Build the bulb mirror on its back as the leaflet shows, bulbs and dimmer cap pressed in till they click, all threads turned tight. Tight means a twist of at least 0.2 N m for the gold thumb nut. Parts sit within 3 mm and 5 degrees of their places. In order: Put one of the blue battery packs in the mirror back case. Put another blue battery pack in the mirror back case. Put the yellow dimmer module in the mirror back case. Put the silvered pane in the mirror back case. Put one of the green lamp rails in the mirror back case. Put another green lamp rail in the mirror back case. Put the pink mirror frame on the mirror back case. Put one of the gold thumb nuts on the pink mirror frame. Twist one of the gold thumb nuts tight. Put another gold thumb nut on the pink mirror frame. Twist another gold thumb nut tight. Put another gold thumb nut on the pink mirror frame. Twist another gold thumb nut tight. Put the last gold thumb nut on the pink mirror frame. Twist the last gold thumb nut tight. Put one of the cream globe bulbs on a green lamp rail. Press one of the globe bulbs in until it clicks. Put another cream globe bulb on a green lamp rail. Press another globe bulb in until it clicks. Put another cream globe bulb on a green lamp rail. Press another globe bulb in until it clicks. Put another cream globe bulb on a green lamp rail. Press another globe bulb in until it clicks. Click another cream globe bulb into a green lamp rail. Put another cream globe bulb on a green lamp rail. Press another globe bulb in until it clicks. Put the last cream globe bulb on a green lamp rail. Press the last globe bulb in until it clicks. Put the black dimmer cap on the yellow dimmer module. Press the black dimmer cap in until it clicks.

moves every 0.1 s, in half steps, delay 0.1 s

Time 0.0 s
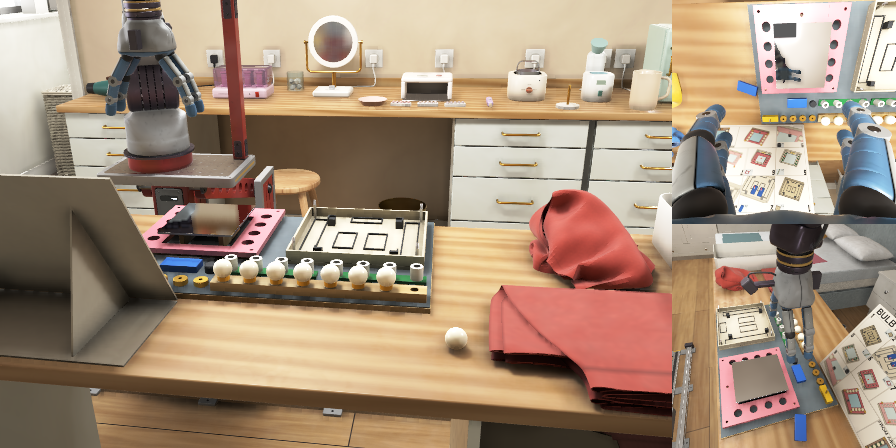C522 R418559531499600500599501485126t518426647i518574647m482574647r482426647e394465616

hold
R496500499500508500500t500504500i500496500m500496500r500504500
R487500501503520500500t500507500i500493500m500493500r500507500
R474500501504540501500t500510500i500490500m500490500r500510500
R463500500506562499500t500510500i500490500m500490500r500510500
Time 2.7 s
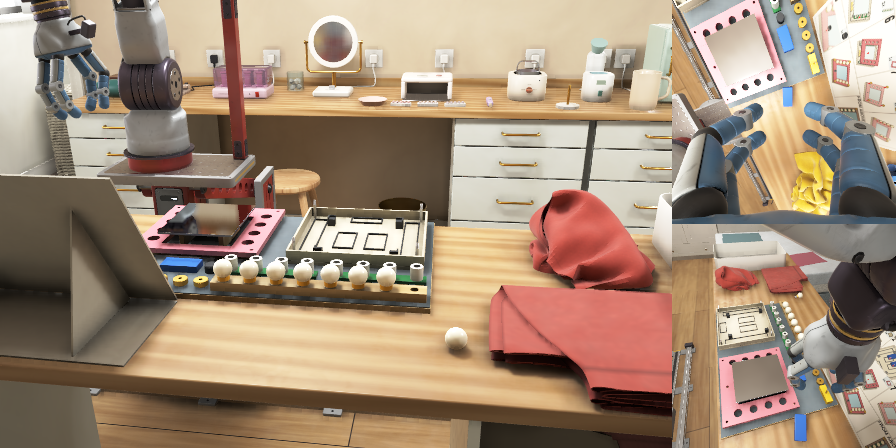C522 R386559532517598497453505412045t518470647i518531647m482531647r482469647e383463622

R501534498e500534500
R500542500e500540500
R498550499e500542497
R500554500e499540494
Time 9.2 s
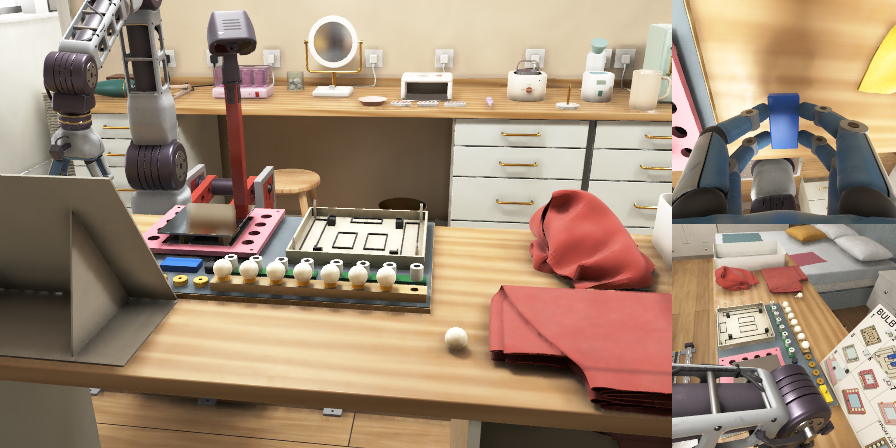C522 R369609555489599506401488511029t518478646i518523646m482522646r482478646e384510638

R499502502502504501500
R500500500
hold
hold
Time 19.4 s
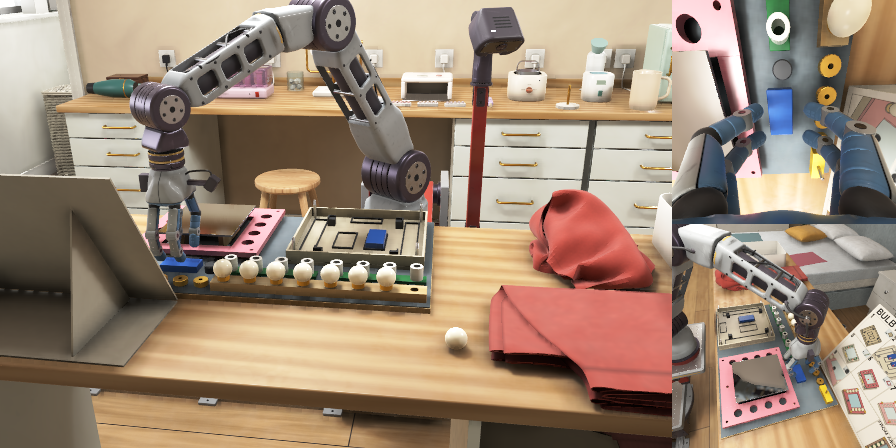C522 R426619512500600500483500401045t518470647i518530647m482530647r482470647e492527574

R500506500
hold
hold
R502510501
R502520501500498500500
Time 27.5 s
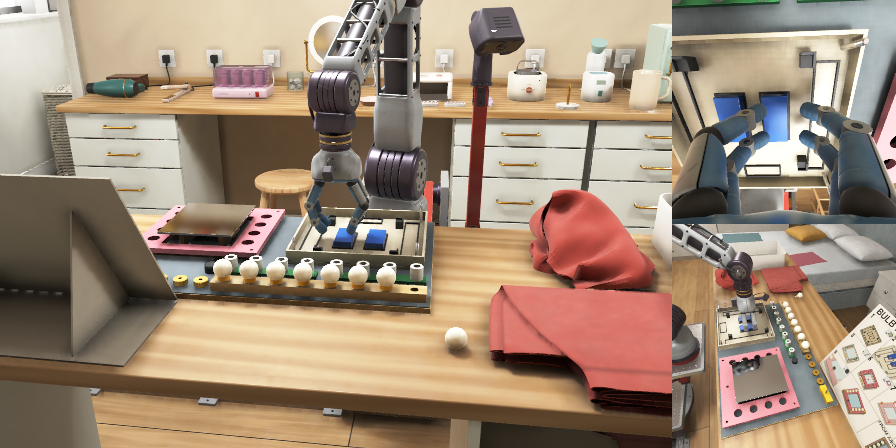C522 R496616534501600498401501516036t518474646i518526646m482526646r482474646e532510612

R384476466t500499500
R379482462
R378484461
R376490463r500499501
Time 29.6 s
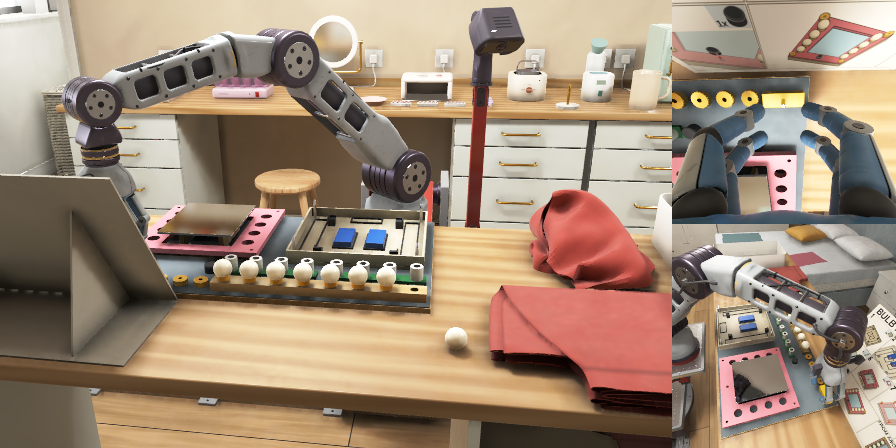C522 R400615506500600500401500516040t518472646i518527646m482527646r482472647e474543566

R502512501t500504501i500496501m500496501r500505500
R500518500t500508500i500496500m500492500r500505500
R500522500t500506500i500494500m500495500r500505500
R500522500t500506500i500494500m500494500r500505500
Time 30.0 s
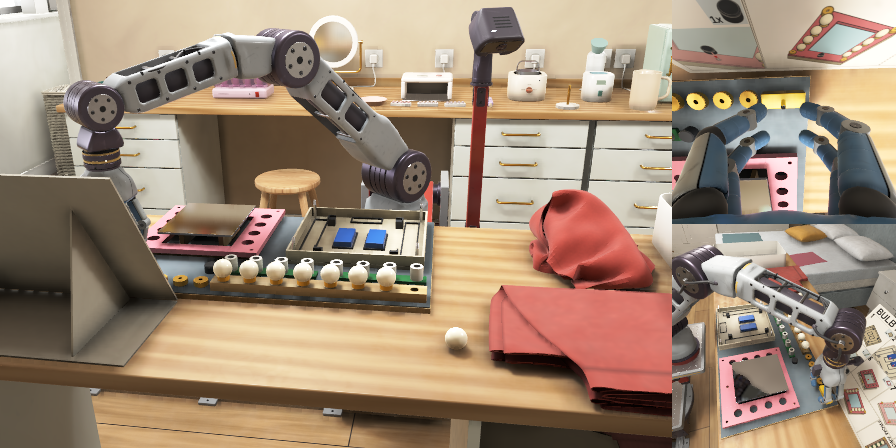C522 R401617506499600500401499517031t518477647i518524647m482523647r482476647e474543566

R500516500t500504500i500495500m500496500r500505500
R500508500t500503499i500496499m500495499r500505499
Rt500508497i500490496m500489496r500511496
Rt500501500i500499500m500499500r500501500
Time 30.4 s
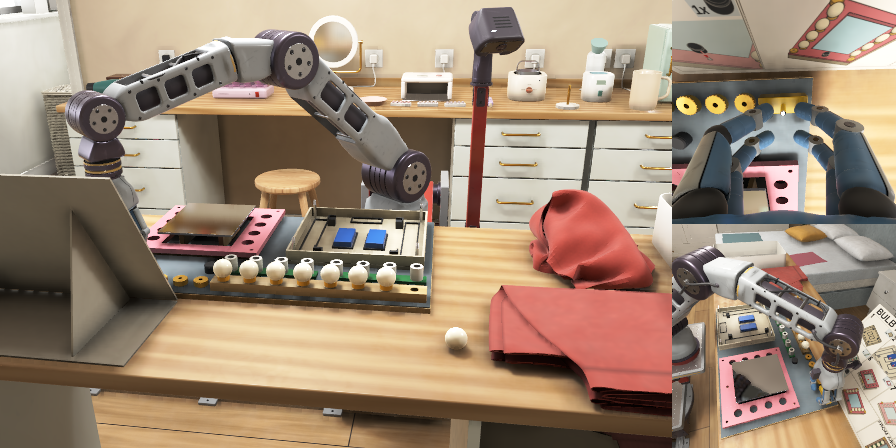C522 R401620507499600500401499517020t518482646i518519646m482518646r482481646e474543566

Rt500499501m500502501r500499501
Rt500498502i500503502m500503502r500497502
R500502500t500503501i500497501m500497501r500503501
Rt500505500i500495500
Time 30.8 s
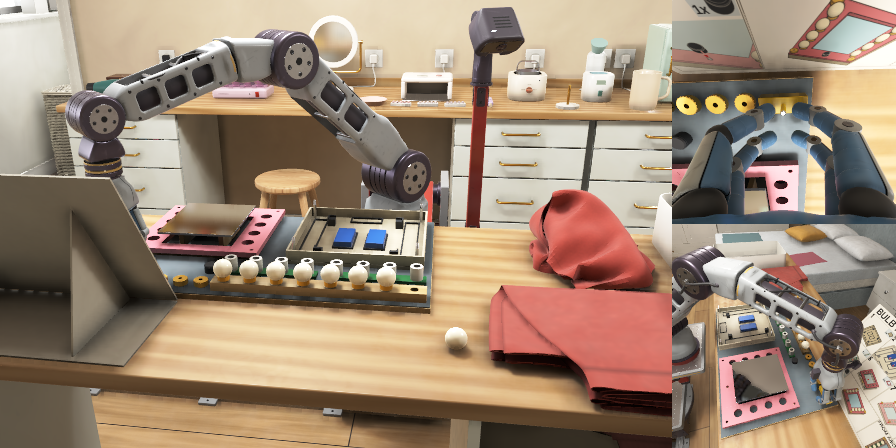C522 R401620507499600500401499517018t518483647i518517646m482517646r482483646e474543566

R500502500t500506500i500495500m500495500r500505500
Rt500506500i500494500m500494500r500506500
Rt500505500i500495500m500494500r500506500
Rt500506500i500495500m500495500r500505500
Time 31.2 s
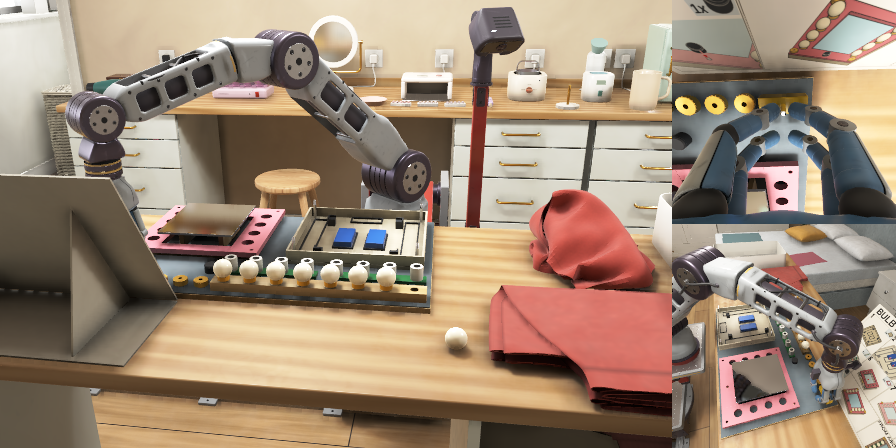C522 R401621507499600500401499517007t518489647i518512647m482512647r482488647e474543566

Rt500501500i500499500m500494500r500506500
Rt500504498i500494498m500496498r500504498
Rt500509495i500487493m500489494r500511494
Rt500514493i500480490m500483490r500517490
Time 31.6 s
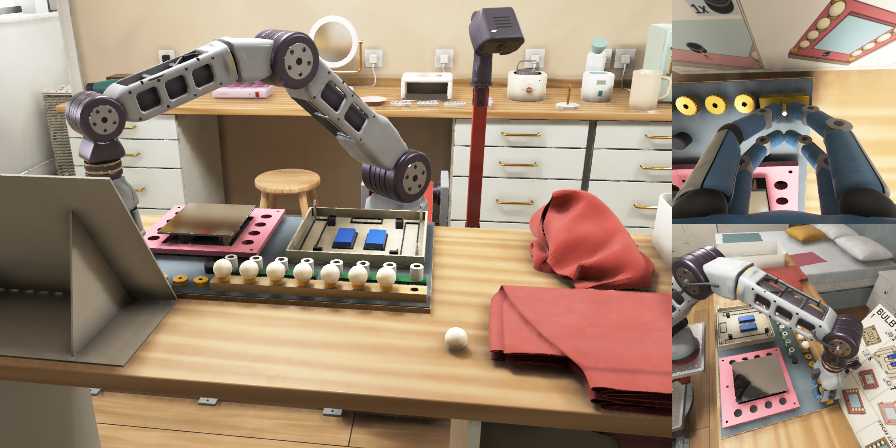C522 R401621507499600500401499517003t518491647i518511647m482506647r482493647e474543566

Rt500514493i500479489m500482490r500518490
R500498500i500480490
R506482502
R514466508
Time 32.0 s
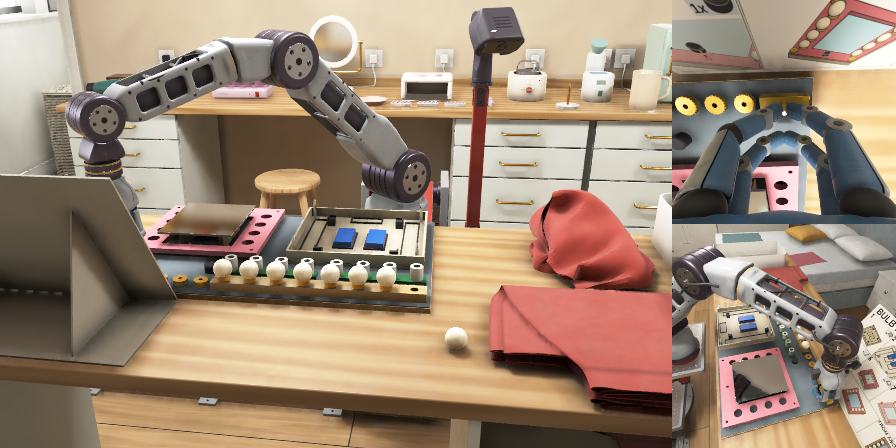C522 R401621507499600500401499517000t518493646i518509646m482505645r482494645e474543566

R541460522503500500500
R570462536504500501500
R594464548504500501500
R605472553504500501500
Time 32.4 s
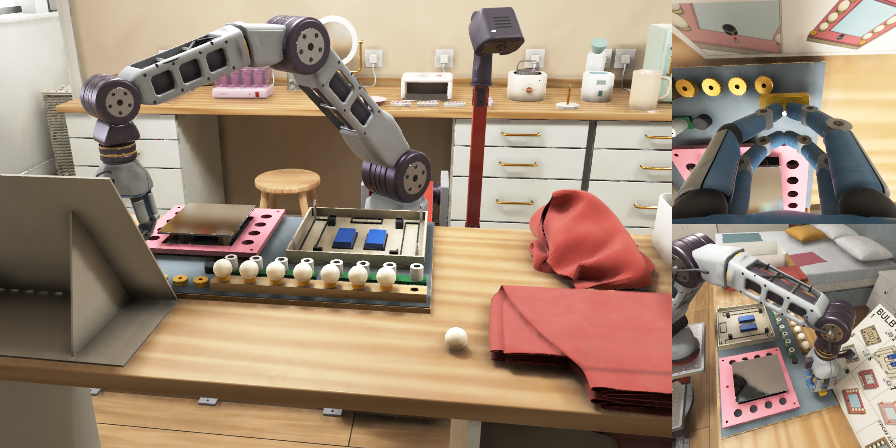C522 R409613511499600502401499517000t518493646i518509646m482505645r482494645e481535570

R609478557506498502500
R611482558507498500500
R609486557506500499500
R609488557506500499500
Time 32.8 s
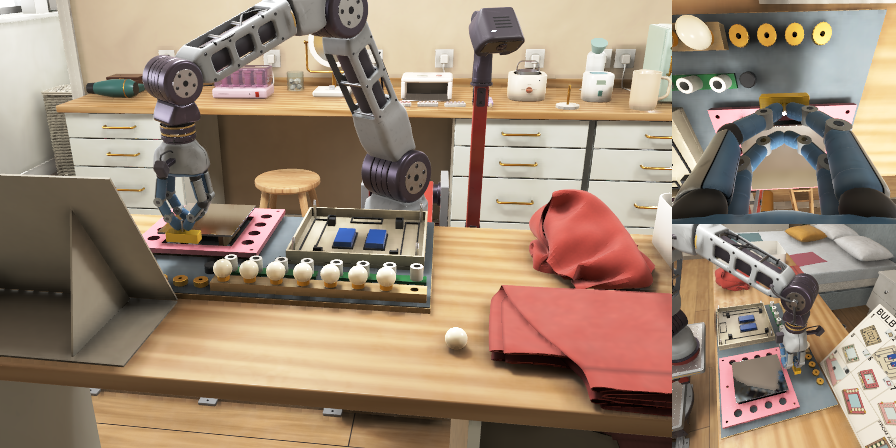C522 R435608524498600506401497516000t518493646i518509646m482505645r482494645e505518586

R611488558507500500500
R611490555507500500500
R611494555506500499500
R609496557506500499500
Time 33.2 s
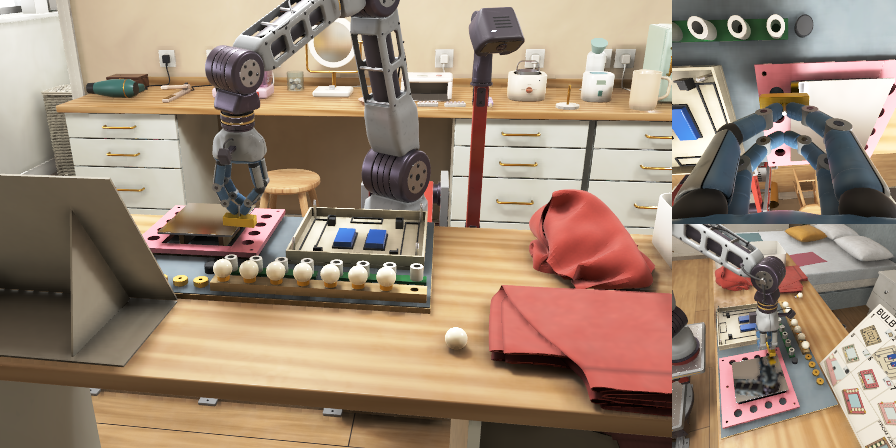C522 R459605536497599510401495515000t518493646i518509646m482505645r482494645e522512601

R611496558506500499500
R611496558506500499500
R609498557507500500500
R611502555507500500500
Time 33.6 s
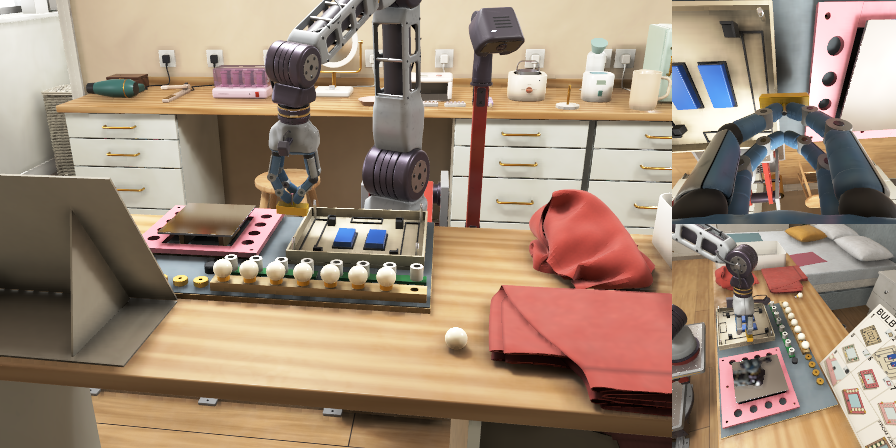C522 R483605549496599513401494515000t518493646i518509646m482505645r482494645e535510618

R611506555506500499500
R608508556506500499500
R592512547
R570514536504502498500
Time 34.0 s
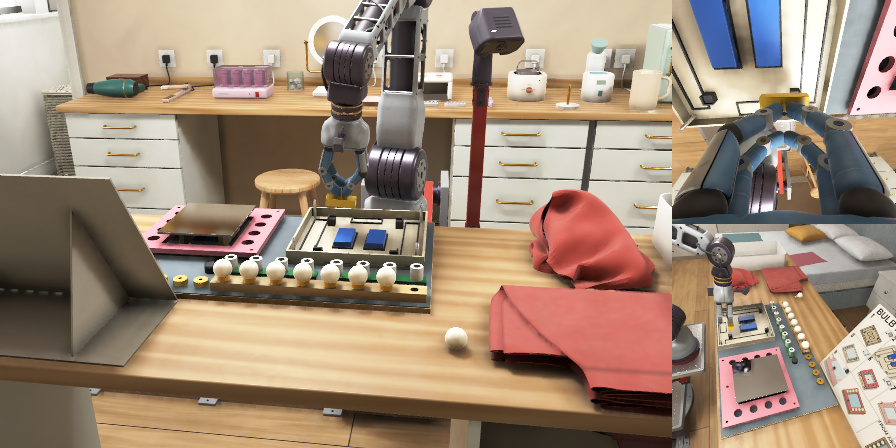C522 R504606560494598517401492515000t518493646i518509646m482505645r482494645e540512632

R540516519
R515514506
R504510501501500498500
R501506498
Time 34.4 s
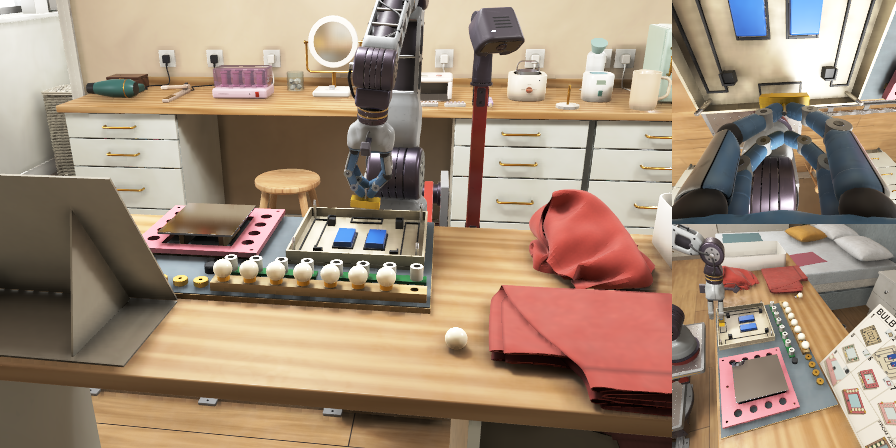C522 R514609565495598519402492515000t518493646i518509646m482505645r482494645e539513639

hold
hold
hold
hold
hold
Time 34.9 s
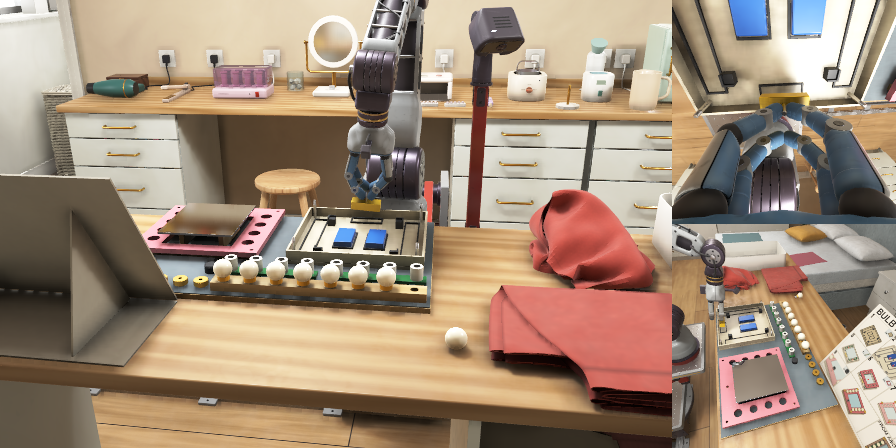C522 R514610565495598519401492515000t518493646i518509646m482505645r482494645e539513638

R502512501501498498500
R502522501
R500524500
R500518500
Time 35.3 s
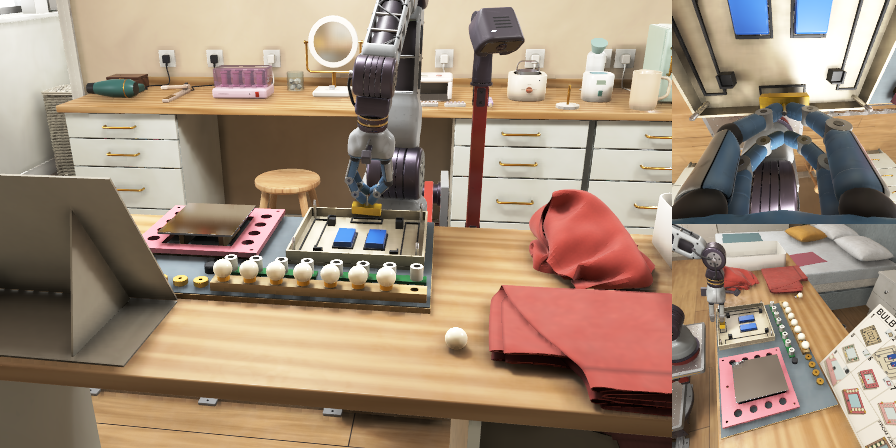C522 R514613565496598520401493514000t518493646i518509646m482505645r482494645e539513636

R500514500
R500512500
R503508500
hold
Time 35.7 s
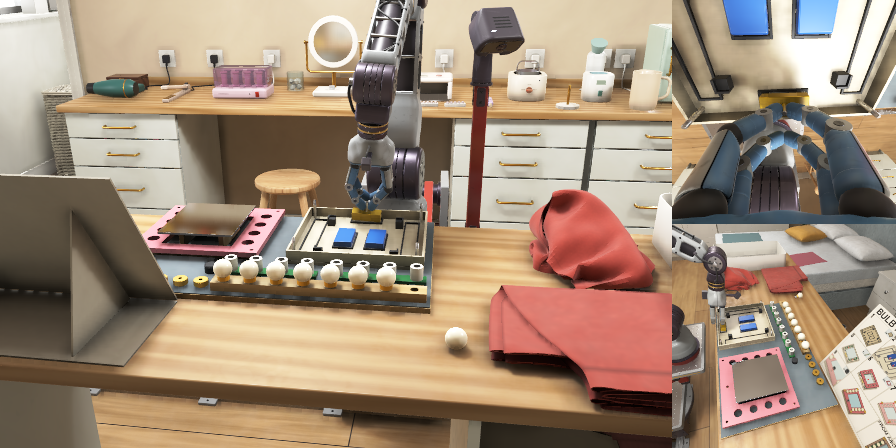C522 R514616565496598520401493514000t518493646i518509646m482505645r482494645e538512635

R500500500499502494500
R497502500498502489500
R496502499
R497500498497500498500
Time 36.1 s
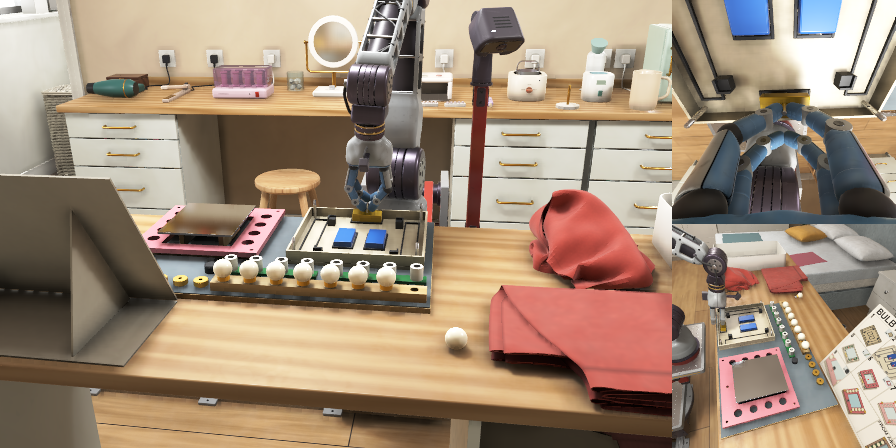C522 R514617565501598519401498515000t518493646i518509646m482505645r482494645e539512634

R499502502489500502500
R501504508479500505500
R501502508482500504500
R502502504492500501500
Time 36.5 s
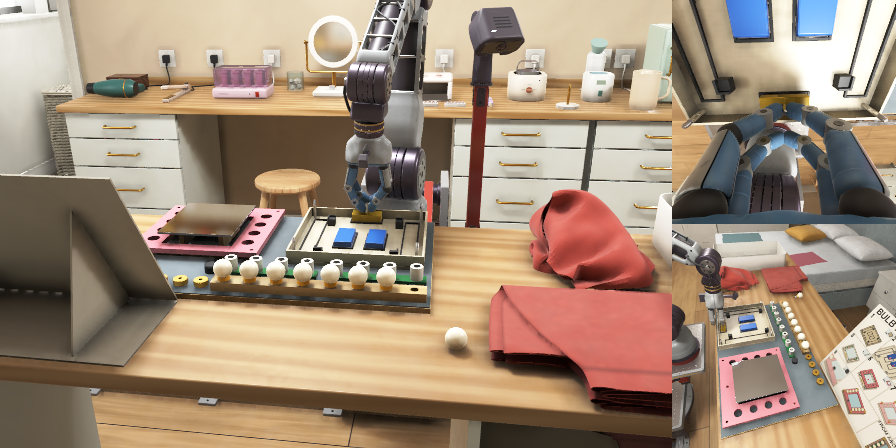C522 R514617565499600509401497515000t518493646i518509646m482505645r482494645e541513639

R502504504491500499500
R500506507487500498500
R498504506490500497500
R499504502
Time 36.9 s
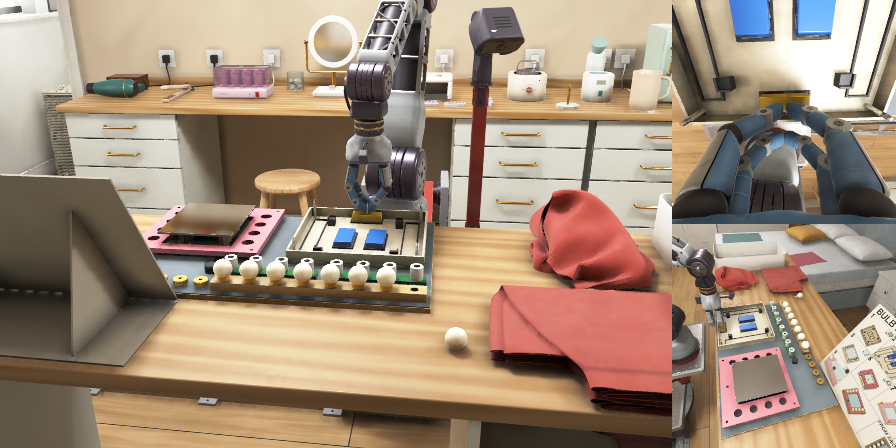C522 R514618566500600502401499516000t518493646i518509646m482505645r482494645e544515645

hold
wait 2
R500500500t500507497i500490496m500491496r500509496
R500498500t500501500i500499500m500499500r500501500
Rt500499500i500501500m500501500r500499500
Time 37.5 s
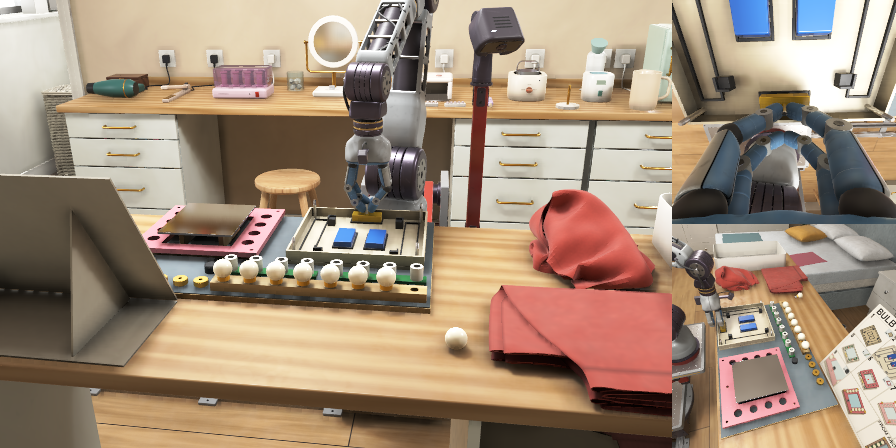C522 R514618566500600501401500515001t518493646i518509646m482505646r482494645e545516646

hold
Rt500499499i500500499m500501499r500499499
R500496500i500501499
R497480500t500495500i500505500m500505500r500496500
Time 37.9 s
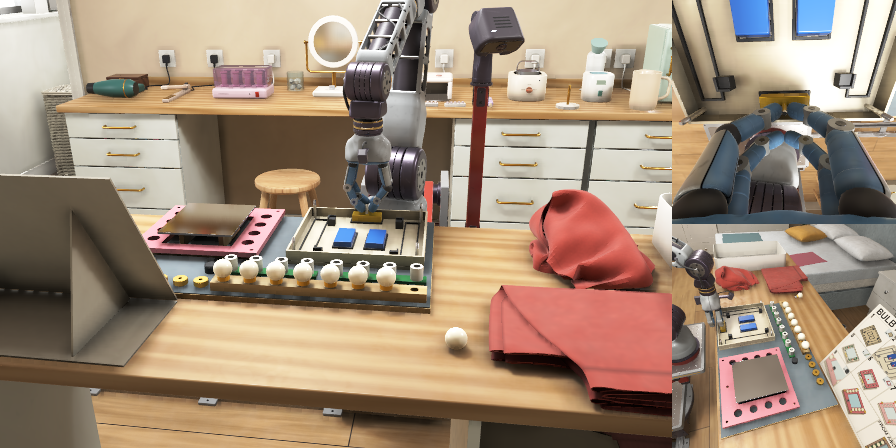C522 R514618566500600501401500515004t518491647i518511647m482507646r482492646e545516646

R491464499t500491500i500509500m500509501r500491501
R467458491t500489500i500511500m500513501r500488501
R437460484t500489500i500511500m500514501r500486501
R408468478t500489500i500511500m500514500r500487500
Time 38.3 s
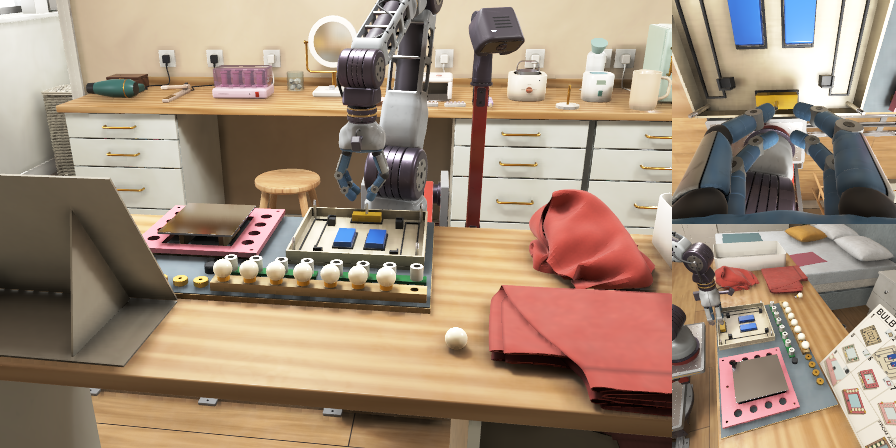C522 R507610564500600501401500515026t518480646i518521646m482519646r482481646e548515643

R390476475t500489500i500512500m500513500r500487500
R381484471499500502500t500488500i500512500m500513500r500487500
R379490469t500489500i500512500m500512500r500487500
R378494471t500489500i500512500m500512500r500488500
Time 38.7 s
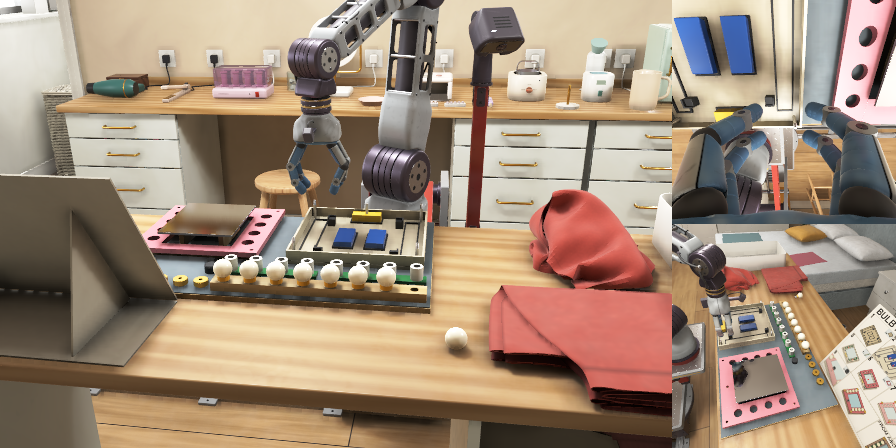C522 R486606560501600500401501516050t518467647i518533646m482532647r482468646e545512629

R379498472500502503500t500489500i500512500m500512500r500488500
R379502472t500488500i500512500m500512500r500488500
R379506469t500488500i500512500m500512500r500488500
R379510469t500488500i500512500m500512500r500488500
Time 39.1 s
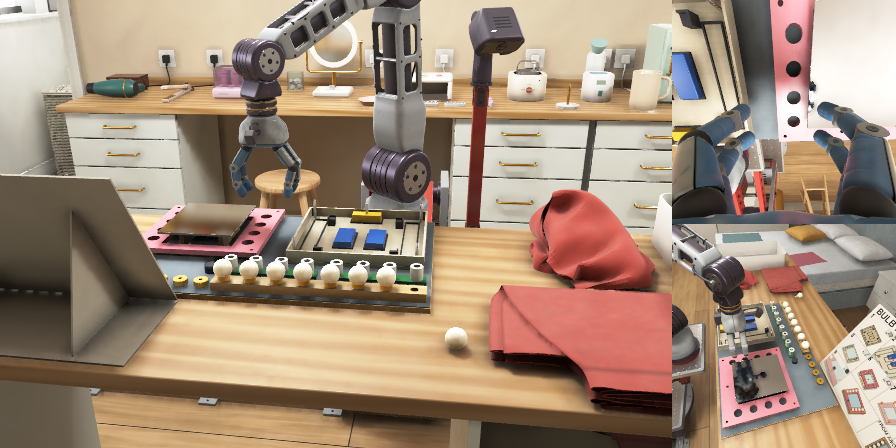C522 R460605554501600500401501517078t518453647i518547647m482546647r482454647e531510612

R385516471t500489500i500512500m500512500r500488500
R403522477t500488500i500512500m500512500r500488500
R427526482t500490500i500512500m500512500r500488500
R461522489t500488500i500512500m500512500r500488500
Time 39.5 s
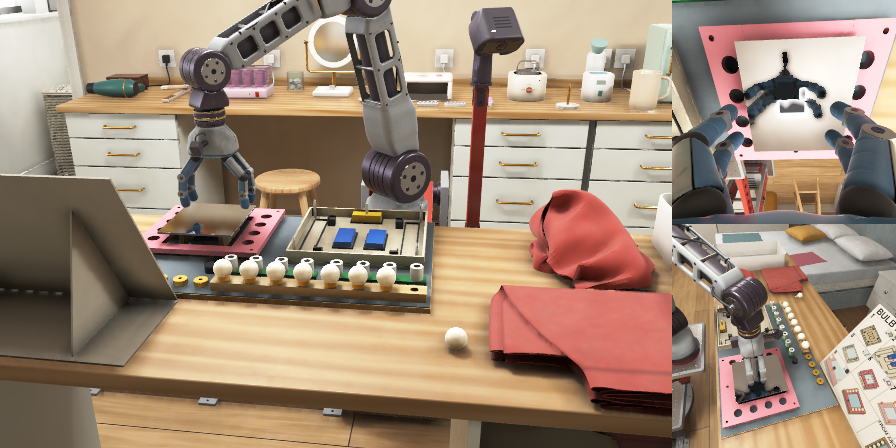C522 R436610548501600500401501517111t518437647i518564647m482562647r482438647e509514598

R486518495t500491500i500510500m500512500r500488500
R498512499
Rt500496500
hold
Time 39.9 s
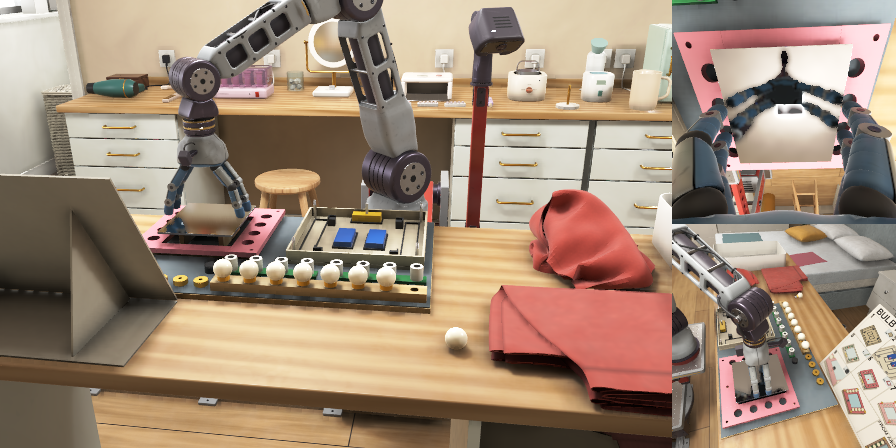C522 R434613548500600500401500516126t518427647i518574647m482574647r482425647e507515597

R500500500
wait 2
Rt500499499i500502499m500501499r500499499
Rt500491495i500509495m500509495r500491495
Rt500482488i500519489m500519489r500481489
Rt500477483i500525484m500525484r500476484
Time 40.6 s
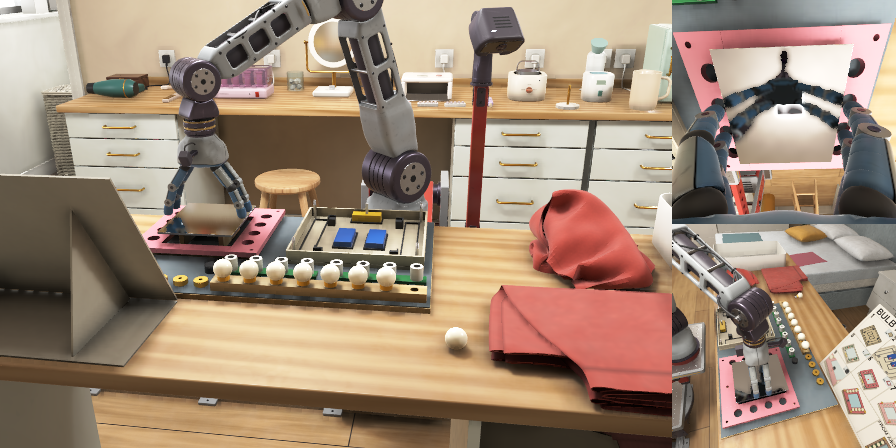C522 R434613548500600500401500516126t518421644i518578645m482578645r482422645e507515597

Rt500481485i500521486m500521486r500479486
hold
Rt500496496
Ri500502498
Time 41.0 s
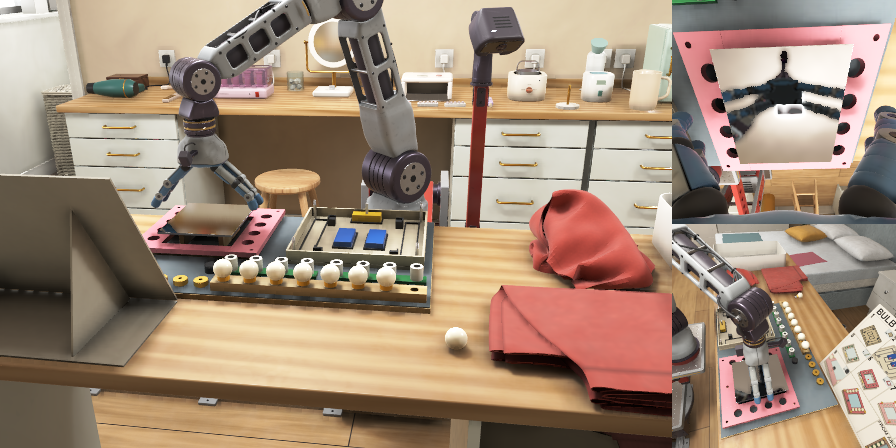C522 R434613548500600500401500516126t518399628i518601630m482602630r482398629e507515597

hold
R500508500t500504503i500496502m500496502r500505502
R502518501t500507506i500492505m500492504r500509505
R502524501t500510508i500489506m500489506r500511506
R500524500t500503502i500496503m500498502r500502502
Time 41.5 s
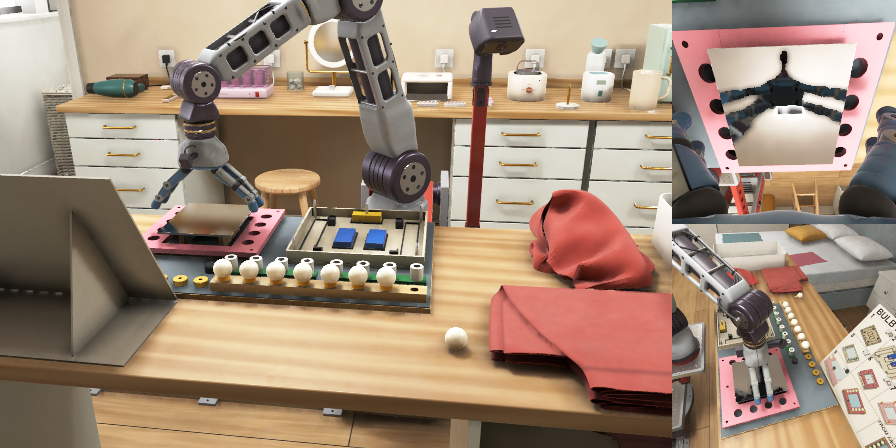C522 R434615548500600500401500516126t518404631i518597632m482596633r482404633e506515596

R500518500t500506504i500490506m500492505r500508505
Rt500501502i500498501m500498501r500502501
Rt500503503i500497501m500498500
Rt500499500i500499501m500498501r500502501
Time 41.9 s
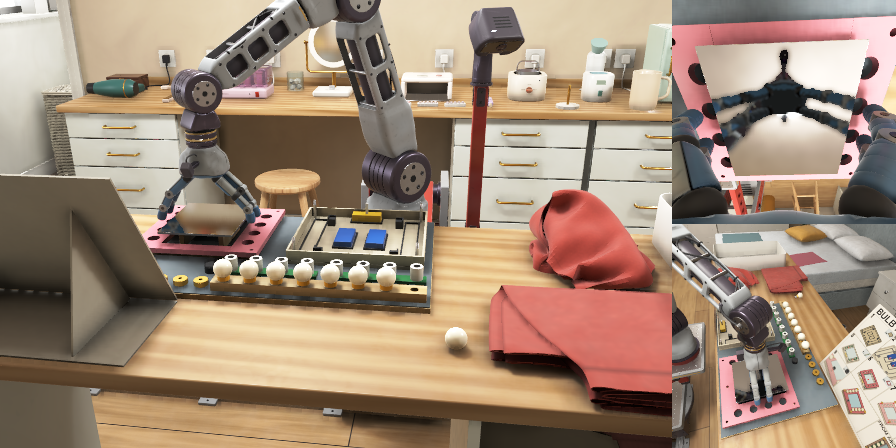C522 R434618548500600500401500516126t518409635i518589637m482590637r482410637e506516596

Rt500501501i500501500m500499500r500501500
Rt500504503i500498502m500496503r500504503
R500502500t500508506i500494504m500493505r500507505
Rt500510507i500491506m500491507r500510507
Rt500506504i500489507m500490507r500510507
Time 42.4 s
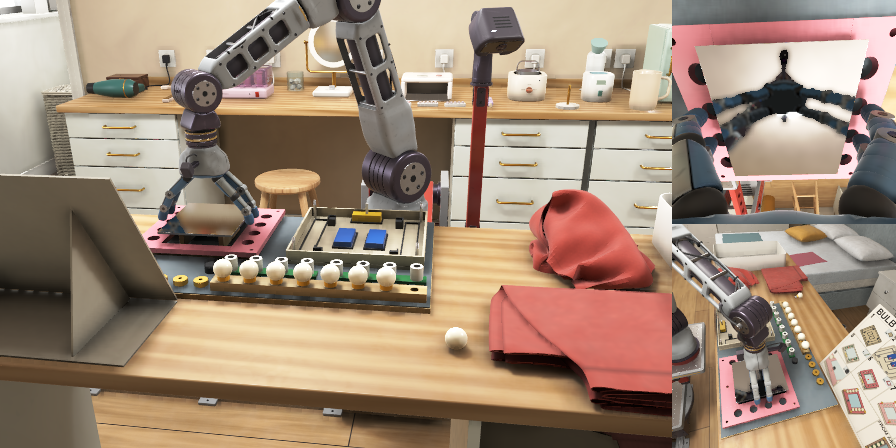C522 R434618548500600500401500516126t518414640i518587639m482586639r482414639e506516596

Rt500505503i500495503m500495503r500505503
Rt500504502i500495503m500498501r500501500
Rt500505501i500492503m500489504r500511504
Rt500511504i500481507m500478508r500522508
Rt500517505i500471508m500468509r500531509
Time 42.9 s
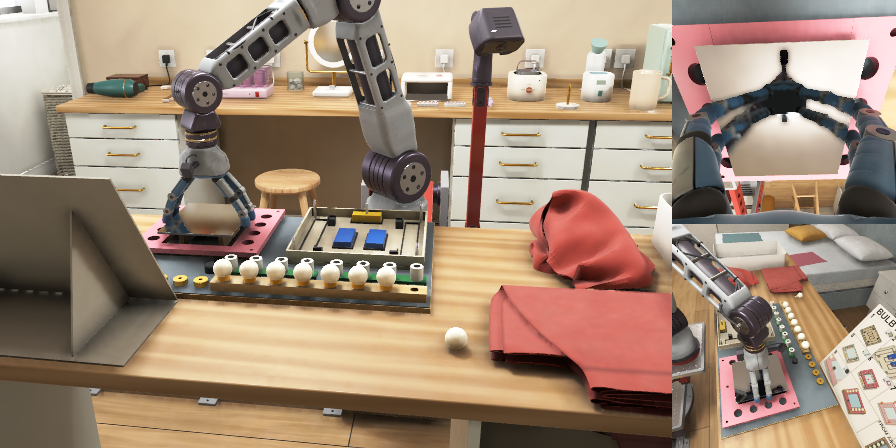C522 R434618548500600500401500516126t518420643i518580643m482580643r482420643e506516596

hold
R500502500m500470508
Rt500517505
R503494500
R511480498i500474507
R536470494
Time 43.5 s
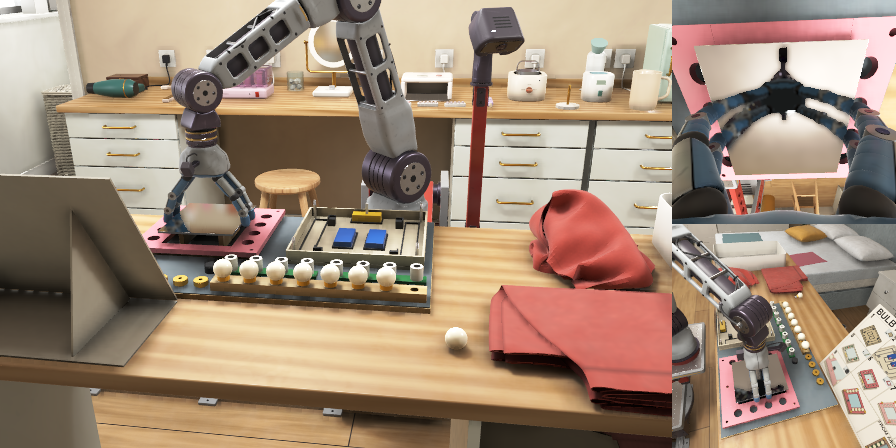C522 R434617548500600501401500516126t518421643i518579643m482579644r482421644e506516596

R573468488500500503500
R602472485
R618480484
R623488483503500500500
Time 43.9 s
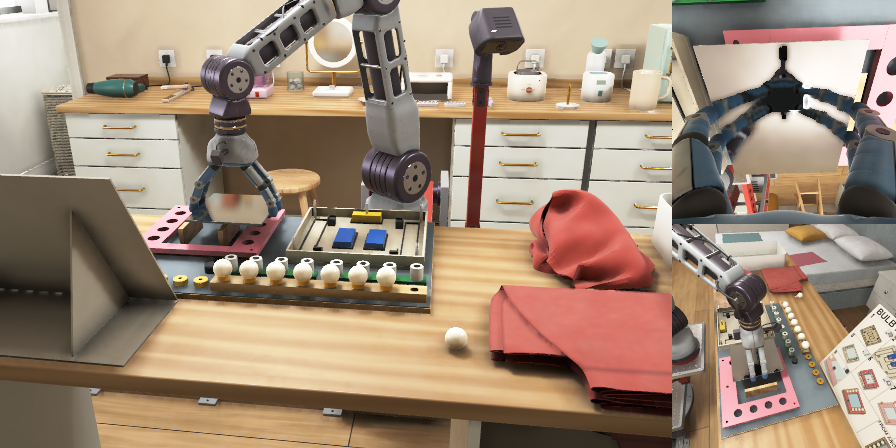C522 R451611545498600501401498516126t518421643i518579643m482579644r482421644e517513601

R624492481
R624496481
R626498480500500500500
R626502480
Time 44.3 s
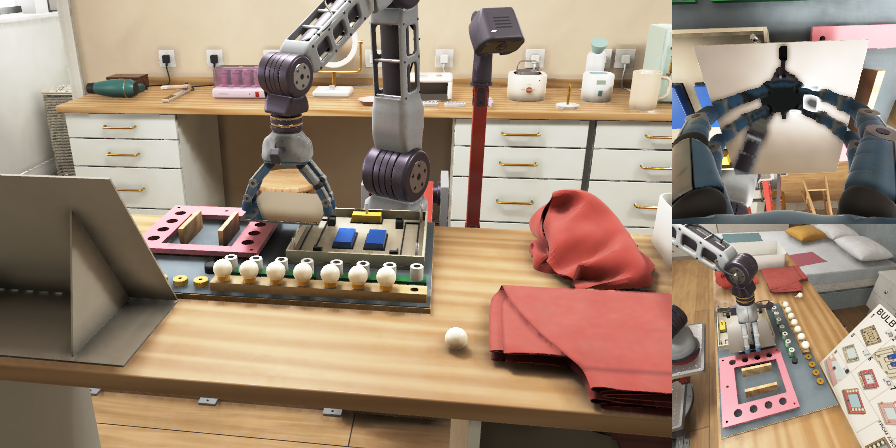C522 R478610541497600502401497516126t518421643i518579643m482579644r482421644e529510610

R624508481501500498500
R612514485501500498500
R591518487501500498500
R561520490501500498500
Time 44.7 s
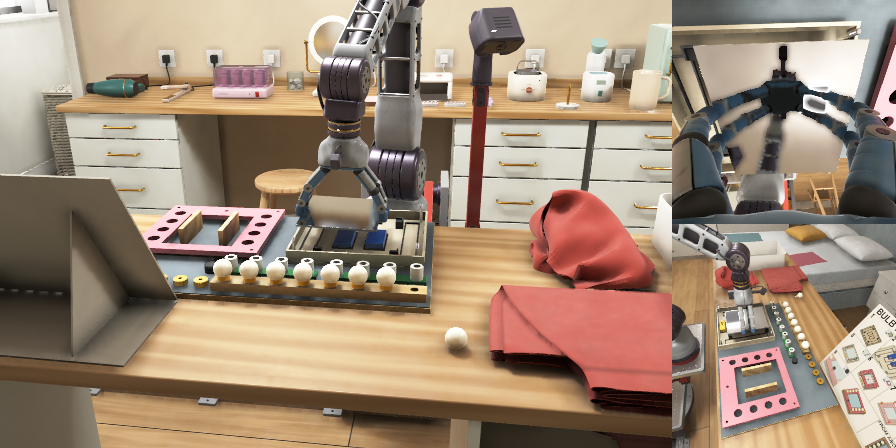C522 R503612537496600503401496516126t518421643i518579643m482579644r482421644e534510617

R530520492
R510514497
R503508500
R500502500
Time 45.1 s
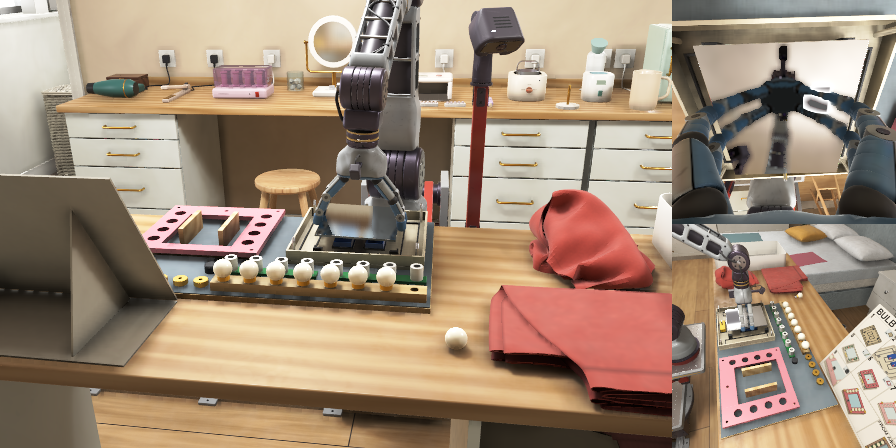C522 R509616536497600504401496516126t518421643i518579643m482579644r482421644e533510615

hold
Rt500518506i500475507m500472508
hold
hold
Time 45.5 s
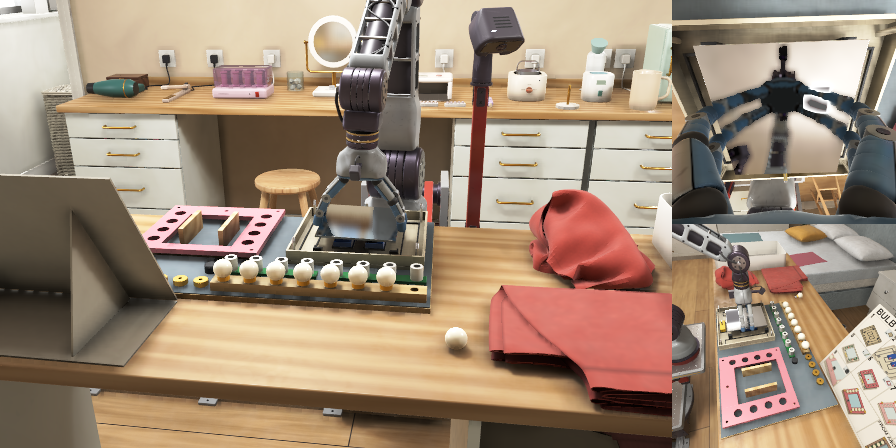C522 R509616536497600503401496516126t518421643i518579643m482579644r482421644e533510615

hold
R500506500503500500500
R501514498506500499500
R501514498
R500510500
